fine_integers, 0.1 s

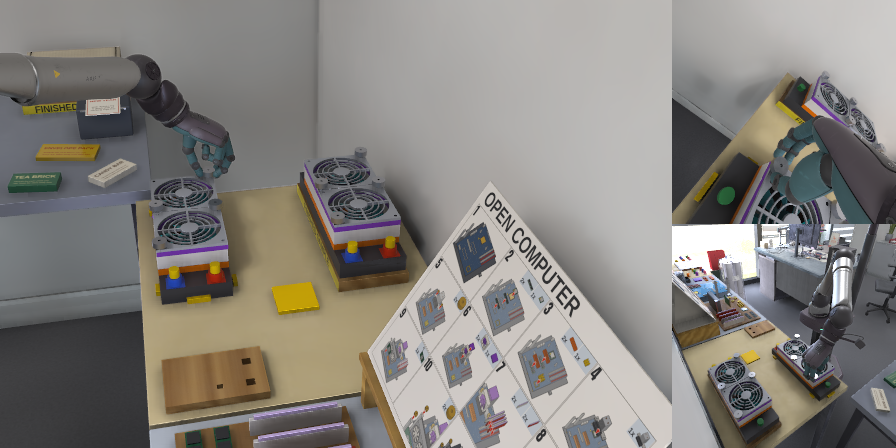R 595 322 97, -2 1 -100, 99 -13 -2, 16, tips 15 31 124, 24 62 125, 6 61 125, -10 41 57, -21 41 52. Base. Camera 245 -1001 848, 36 76 -54, 91 -41 2
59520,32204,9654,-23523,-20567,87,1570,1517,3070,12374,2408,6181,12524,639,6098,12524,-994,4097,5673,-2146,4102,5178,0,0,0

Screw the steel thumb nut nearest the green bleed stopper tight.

59596,32200,9750,-28606,-12972,101,79,1698,4884,11816,2211,5270,12227,574,5281,12138,-1032,4226,5599,-2104,4094,5175,-5,-6,0
